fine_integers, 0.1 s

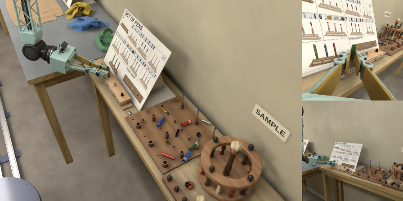R 752 89 58, 74 -62 -25, -64 -76 0, 15. Camera 453 -895 869, 35 61 -71, 87 -49 0
75214,8895,5771,20661,-7537,15959,1502

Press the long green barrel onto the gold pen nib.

75198,8897,5763,20686,-7537,15949,2843
